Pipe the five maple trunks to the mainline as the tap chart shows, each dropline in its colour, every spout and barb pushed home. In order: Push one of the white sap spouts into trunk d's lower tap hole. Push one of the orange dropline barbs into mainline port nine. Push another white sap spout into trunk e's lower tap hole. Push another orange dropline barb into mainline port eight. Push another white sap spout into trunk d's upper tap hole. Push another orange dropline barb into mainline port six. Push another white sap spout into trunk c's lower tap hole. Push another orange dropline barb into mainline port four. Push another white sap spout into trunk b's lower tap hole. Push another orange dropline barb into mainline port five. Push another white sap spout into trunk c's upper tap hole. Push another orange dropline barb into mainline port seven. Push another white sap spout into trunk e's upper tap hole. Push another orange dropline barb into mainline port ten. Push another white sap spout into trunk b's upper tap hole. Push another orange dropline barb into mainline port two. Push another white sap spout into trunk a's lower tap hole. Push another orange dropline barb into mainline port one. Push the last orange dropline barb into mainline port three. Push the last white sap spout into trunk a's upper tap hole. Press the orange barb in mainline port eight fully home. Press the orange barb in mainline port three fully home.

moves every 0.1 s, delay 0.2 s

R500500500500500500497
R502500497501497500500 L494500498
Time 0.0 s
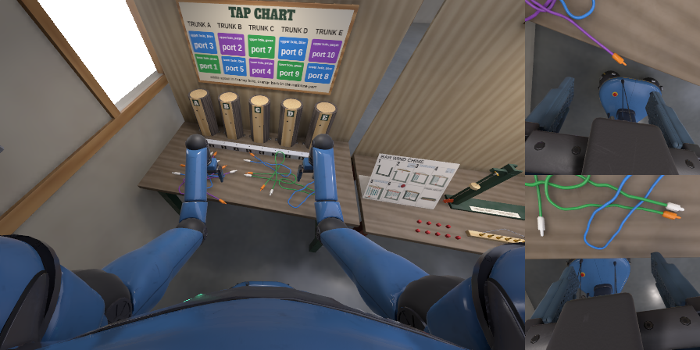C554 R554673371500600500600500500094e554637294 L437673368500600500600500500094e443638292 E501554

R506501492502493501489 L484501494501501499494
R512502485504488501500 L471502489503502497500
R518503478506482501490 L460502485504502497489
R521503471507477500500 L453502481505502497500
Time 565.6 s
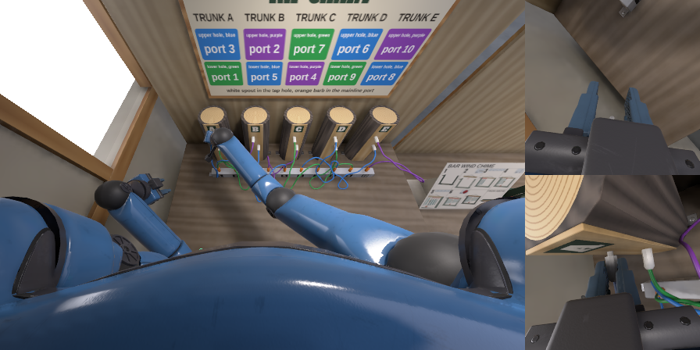C562 R437667384456573552586551502014e514627293 L404655317498587550554543427036e449650241 E500562

R500506505
R499506504
R498505504499501500500
R499504505499501501500
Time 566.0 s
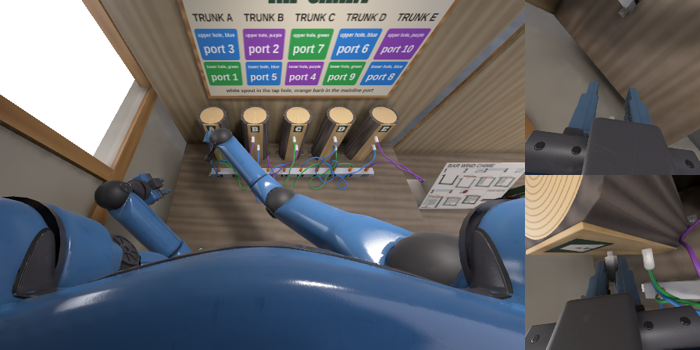C562 R436667384456573553586551502014e514626293 L404654318498587550554543428036e449650242 E500562

R499502504499501502500
R500501504
R500500504
R501499504
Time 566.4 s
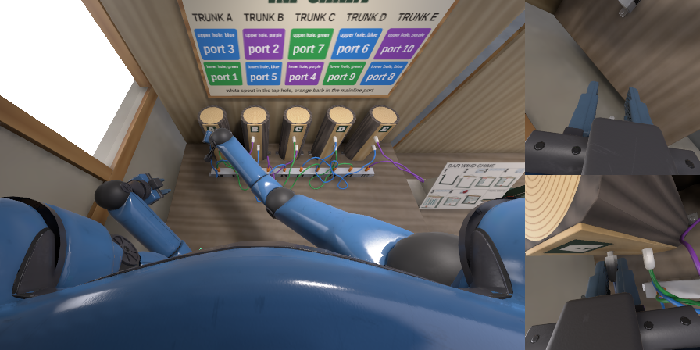C562 R436667384455572553586552501014e514627293 L404655317498587550554543427036e449650241 E500562

R501498504
hold
hold
hold
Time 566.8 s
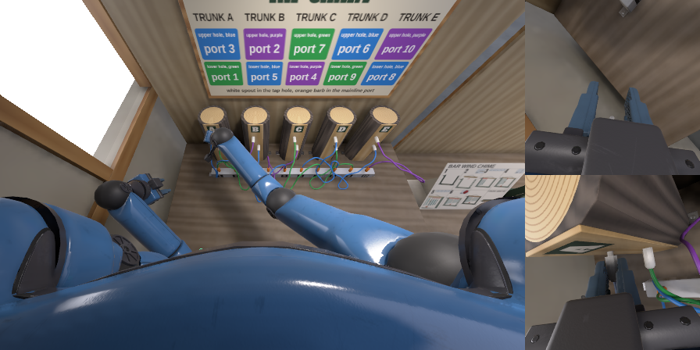C562 R436667383455573552586552501014e515627292 L404655317498587550554543427036e449650241 E500562

R500497504
R500496504
hold
R501495504502500501500
R500493504
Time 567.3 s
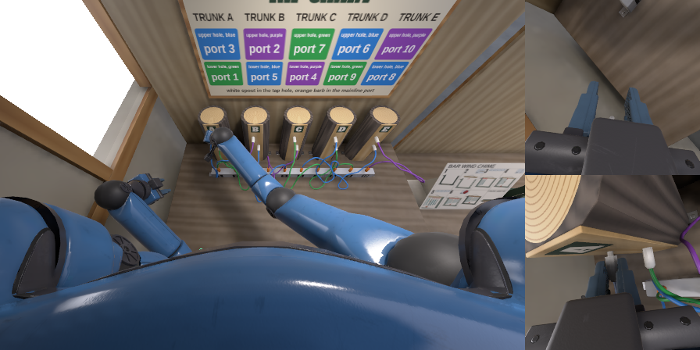C562 R436667383456573551586552500014e514627292 L404655317498587550554543427036e449650241 E500562

R501492504
hold
hold
R500495504
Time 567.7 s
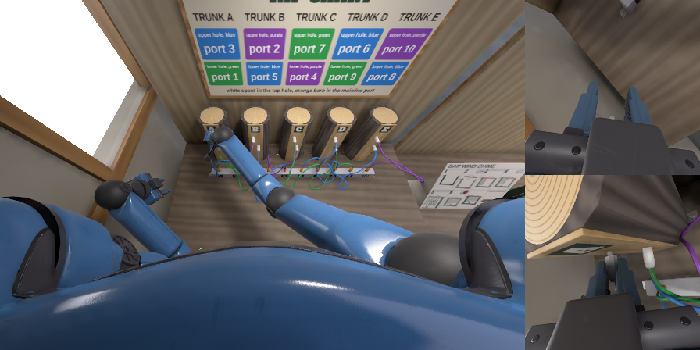C562 R437666383455574551586552500014e515627292 L404655317498587550554543427036e449650240 E500562

R500496504
R500497504503501500500
R500498505
hold
R501496504501500500500
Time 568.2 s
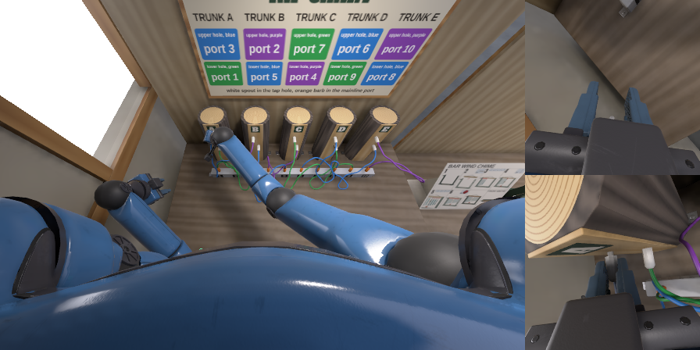C562 R437667383456573552586551501014e514627292 L404655317498587550554543427036e449650241 E500562

hold
R501497504
R500498504
hold
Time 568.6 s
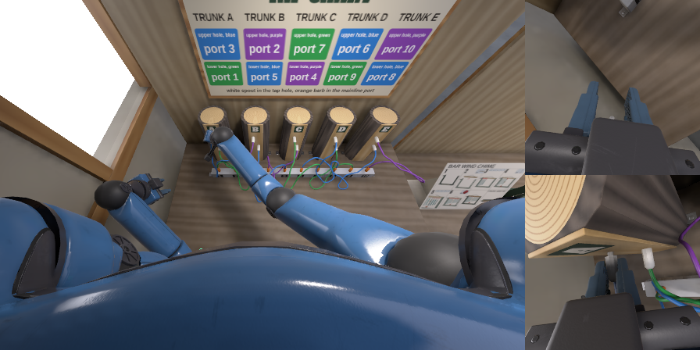C562 R437667383456574551586551501014e515627292 L404655317498587550554543427036e449650241 E500562

hold
R500498505501501501500
hold
R501499506
